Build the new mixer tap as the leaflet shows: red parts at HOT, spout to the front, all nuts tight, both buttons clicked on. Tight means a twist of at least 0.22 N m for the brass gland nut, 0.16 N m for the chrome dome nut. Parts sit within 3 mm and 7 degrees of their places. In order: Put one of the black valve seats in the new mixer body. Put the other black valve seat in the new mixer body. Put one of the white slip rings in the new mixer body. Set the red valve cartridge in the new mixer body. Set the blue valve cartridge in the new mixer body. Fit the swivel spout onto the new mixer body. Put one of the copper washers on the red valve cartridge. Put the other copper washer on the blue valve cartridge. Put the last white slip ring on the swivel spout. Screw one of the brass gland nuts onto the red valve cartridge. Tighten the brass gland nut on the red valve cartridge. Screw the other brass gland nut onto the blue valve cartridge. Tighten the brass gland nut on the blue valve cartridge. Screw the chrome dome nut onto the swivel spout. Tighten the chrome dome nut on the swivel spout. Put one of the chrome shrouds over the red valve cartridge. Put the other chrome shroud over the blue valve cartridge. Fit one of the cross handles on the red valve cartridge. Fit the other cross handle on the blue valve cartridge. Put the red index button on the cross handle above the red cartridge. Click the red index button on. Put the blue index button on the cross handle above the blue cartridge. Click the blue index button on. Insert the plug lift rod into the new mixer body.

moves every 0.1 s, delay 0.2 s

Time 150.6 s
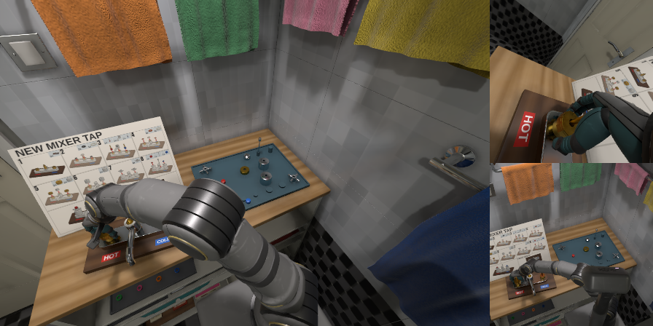C543 R399636318503600502400503505042t514511605i520567606m506566606e491558291

R499496502497425502500
R499498502498426501500
R501499502498439501500t499501500
R503500502499461500500
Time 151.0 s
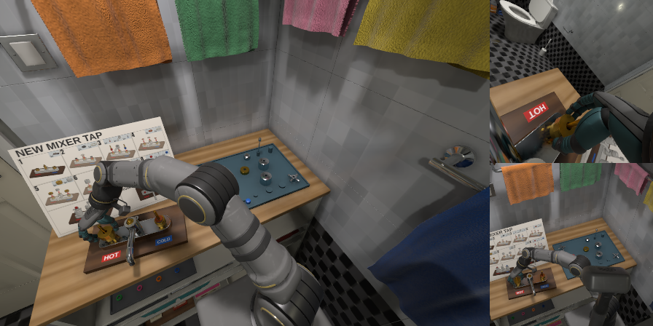C543 R398635318500600501429501430042t514511605i520566606m506566606e484570306

R503500502
hold
hold
hold
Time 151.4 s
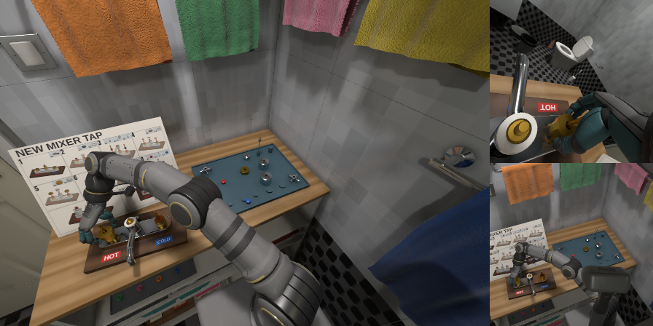C543 R399635319500600500457500410041t513512605i520566606m506566606e478582309

R501499500500502500500t500503500i500497500m500497500
R501499500500505500500t500505500i500494500m500494500
R501499500500516500500
R501500501500530500500t500500499i500494500m500497500
R501500501500546500500t501509498i499496499m500496498
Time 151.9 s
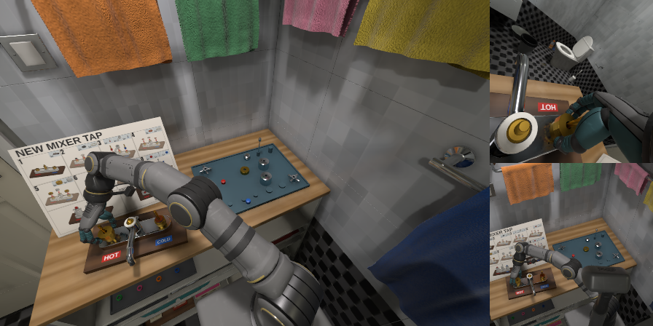C543 R399635318500600500454501411036t513514605i520563606m506562606e479580309

R502500501500559500500t502520496i499493498m499492497
R502499501500566500500t503527493i498489497m499489496
R502499500500569501500
R502500500500569501500i499487497m500488496
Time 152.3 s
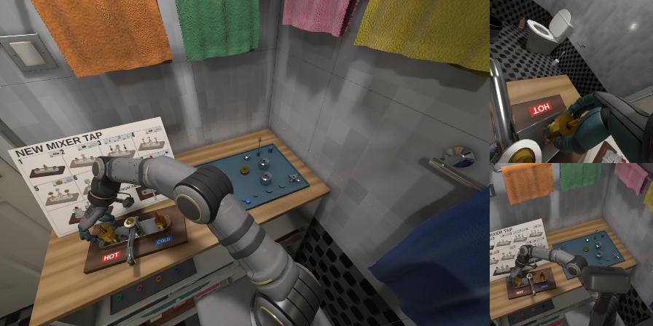C543 R399636318501600500417501444033t512515604i520561605m505561605e488565303

R502500500500568501500t504525493
R501501500500566500500
R501501500500566500500
R501500500500567500500e473517425
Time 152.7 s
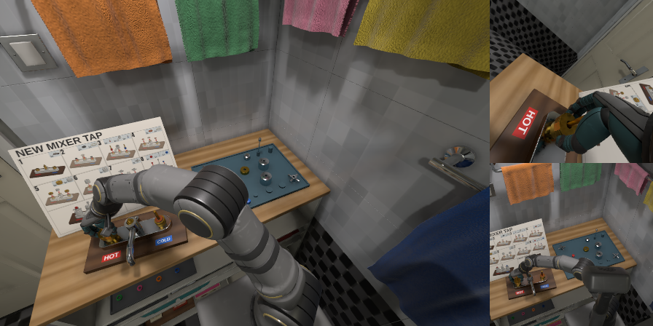C543 R399636319501600500401501516032t512517604i521561605m505561605e490557286

R500499500501568500500
R500498500502569500500
R500498499503570499500
R499498499502570499500
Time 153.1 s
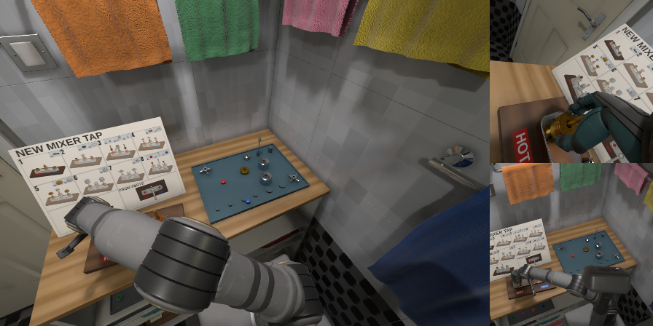C543 R399636319501600497438502578032t512517604i521561605m505561605e481563265

R499499499502569499500
R500499499502553499500
hold
R501499499501513499500t506525493i498487497
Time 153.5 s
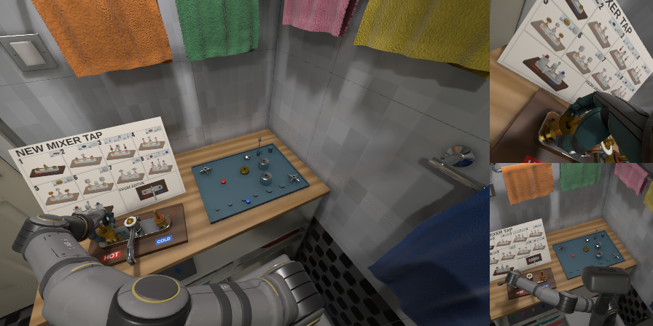C543 R399635319499600499510501600032t511516604i521561605m505561605e469580262

hold
hold
hold
R500499500500496500500t503515497i499492498m500493498
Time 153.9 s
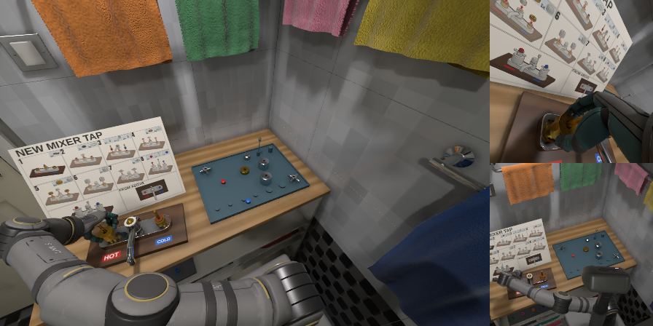C543 R399636319500600500528500596032t512516604i521561605m505561605e467583263

R500499500500490500500t500503500i500499500m500499500
R500499500500471500500t500499500i500501500m500501500
R500499500500450500500t500499500i500501500m500501500
R501500500500434500500t500499500i500502500m500502500
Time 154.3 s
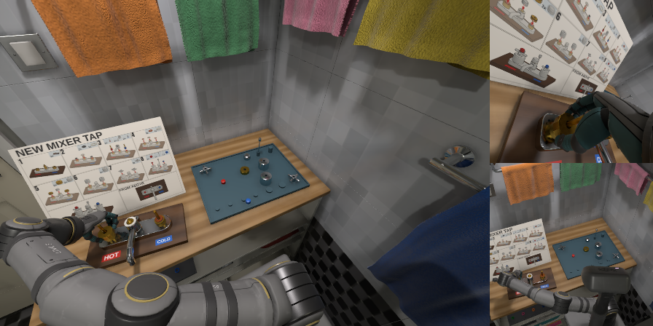C543 R399636319500600500525500597033t513516605i521562605m505561605e468582262

R502501500500427500500t500498500i500502500m500502500
R502501500500427500500t499497500i500503500m500503500
R501501500500428500500
R500499500500430501500m500501500
